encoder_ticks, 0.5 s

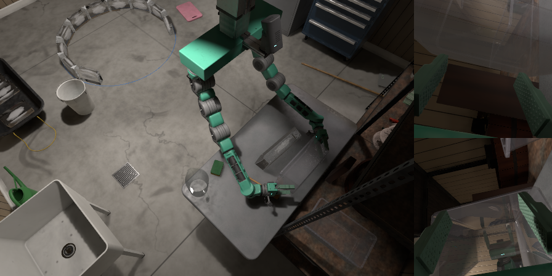R joints 17 36 2 37 120 -75 1, 721 -233 859, 70 71 3, 4 -1 -100, 88. L joints 4 28 9 40 120 -62 -4, 724 105 860, 69 -72 4, 6 0 -100, 88. Torso joints 402. Base. Camera 675 -822 2233, -35 31 -88, 70 71 -2
2242,2454,2069,2474,3418,1192,2063,88,2098,2363,2147,2506,3417,1346,1997,88,402,0,0,2048

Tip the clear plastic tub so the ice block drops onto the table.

2227,2461,2065,2472,3424,1177,2071,90,2084,2376,2139,2508,3404,1336,2014,91,447,0,0,2048
